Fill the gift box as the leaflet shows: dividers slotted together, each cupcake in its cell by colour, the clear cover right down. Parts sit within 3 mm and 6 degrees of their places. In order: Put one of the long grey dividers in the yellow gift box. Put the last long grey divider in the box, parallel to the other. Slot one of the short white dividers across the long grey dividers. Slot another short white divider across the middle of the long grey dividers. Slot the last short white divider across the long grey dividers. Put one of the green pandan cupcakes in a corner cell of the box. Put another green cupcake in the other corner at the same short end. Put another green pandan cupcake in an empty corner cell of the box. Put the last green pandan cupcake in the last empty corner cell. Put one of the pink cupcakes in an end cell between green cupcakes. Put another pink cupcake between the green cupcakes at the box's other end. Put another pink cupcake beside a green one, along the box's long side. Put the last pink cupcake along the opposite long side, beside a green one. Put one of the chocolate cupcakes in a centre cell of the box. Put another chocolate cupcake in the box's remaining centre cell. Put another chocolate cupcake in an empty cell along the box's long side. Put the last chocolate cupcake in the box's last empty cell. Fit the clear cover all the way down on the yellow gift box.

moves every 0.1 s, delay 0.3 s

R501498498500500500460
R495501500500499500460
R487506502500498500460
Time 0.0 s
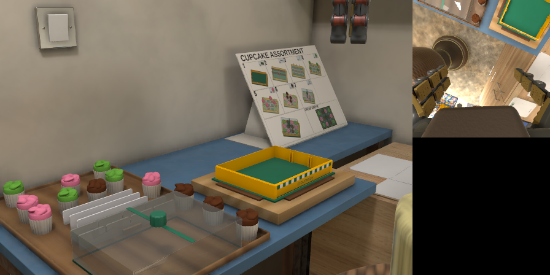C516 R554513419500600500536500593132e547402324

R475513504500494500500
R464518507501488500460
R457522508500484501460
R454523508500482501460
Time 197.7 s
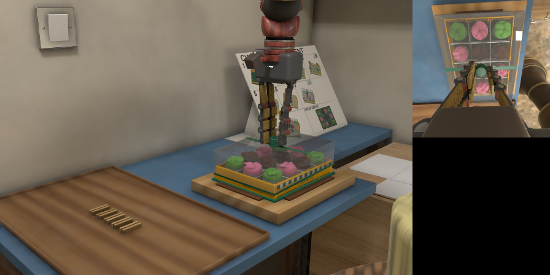C516 R538568485499600500570500428024e541452391

R501503498
R500503498
R499503498
R499503498
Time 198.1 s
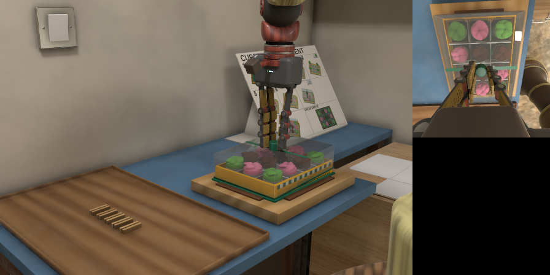C516 R538570485499600500570501429024e541453391

R500503498
hold
hold
R501498499
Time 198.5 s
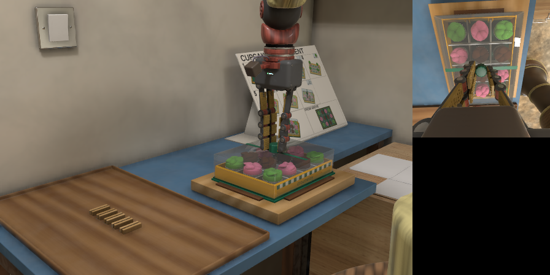C516 R538571485500600500570500429024e541454392

hold
hold
hold
R501497498
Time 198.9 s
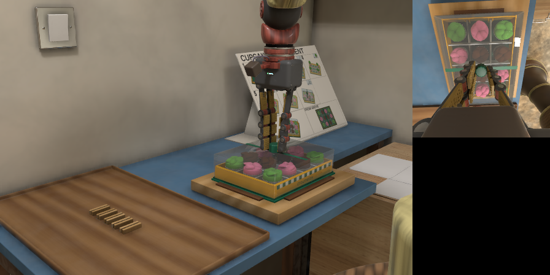C516 R538571486499600500570500429024e541454392

hold
hold
hold
R500498499500500500514
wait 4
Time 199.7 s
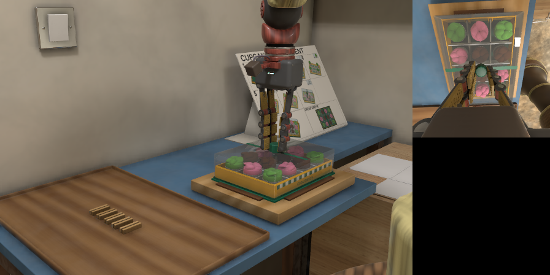C516 R538571486499600500570500428024e541454392

hold
hold
R500493498
R500485497501500500540
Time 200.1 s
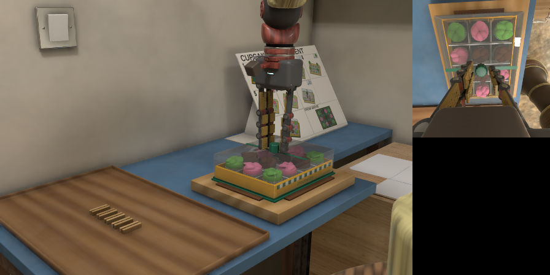C516 R538571486499600500570500428038e541454392

R500470494501500500540
R501456490500500500540
R502449482500500500540
R502452471500500500539
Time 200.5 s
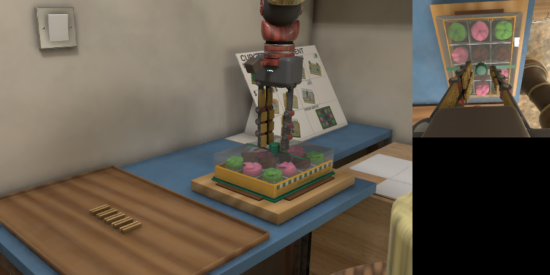C516 R538569486499600500570501428038e541452391

R503461465
R503469466
R503480472
R502488480
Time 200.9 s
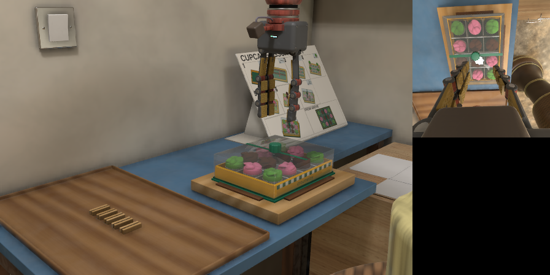C516 R538550478499600501570501429057e541438380

R501494489
hold
hold
R501498497
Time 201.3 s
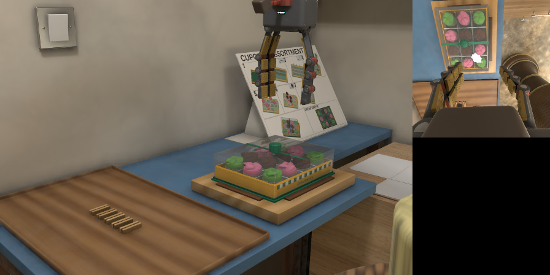C516 R539540466499600502570501429080e542428370

hold
hold
hold
hold
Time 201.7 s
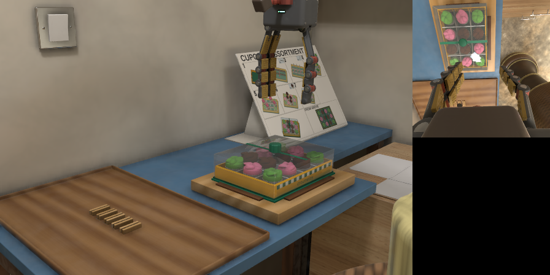C516 R539540466499600501570501428080e542427369

hold
R500498499
hold
hold
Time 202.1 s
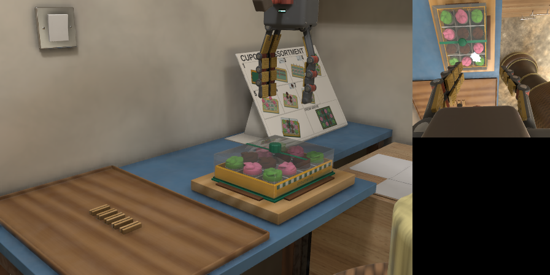C516 R539540465499600501570501428080e542427369

hold
hold
hold
hold
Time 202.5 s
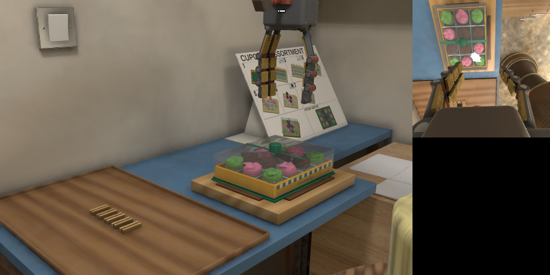C516 R539540465500600501570501428080e542427369

hold
hold
hold
hold
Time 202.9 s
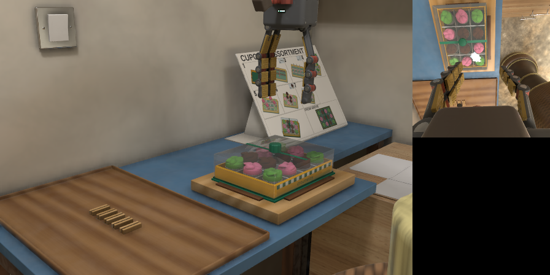C516 R539540465499600501570501428080e542427369

done
